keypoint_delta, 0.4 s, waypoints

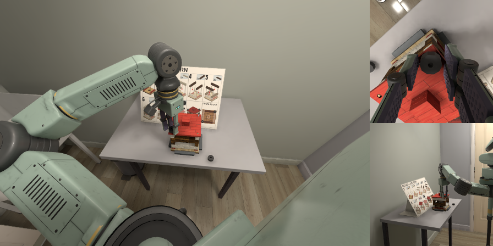R -51 362 337, 0 100 0, -71 0 70, 32. Base. Head -30 45. Camera 1330, 0 71 71, 100 0 0

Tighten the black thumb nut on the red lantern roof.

R500499500512500518489500481 B500500500 E501500
